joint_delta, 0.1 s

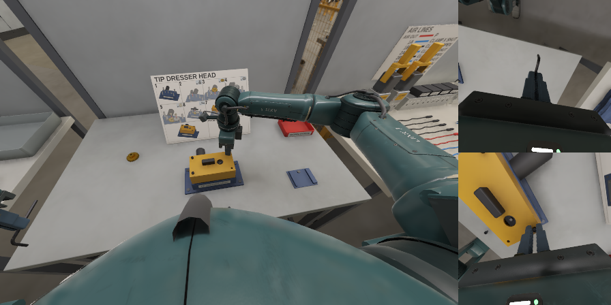R joints 78 25 -88 91 -101 87 -7, 474 -74 963, 0 1 -100, 96 -29 0, 9. L joints 91 103 -89 129 -89 91 -154, 277 423 1048, 0 0 -100, -1 100 0, 4. Torso joints 476. Base. Head -10 50. Camera 106 -13 1399, 63 -11 -77, -17 -99 0

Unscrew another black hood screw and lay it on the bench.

R511502485501512490187492 L500500500501500500500497 B500500500 E500500
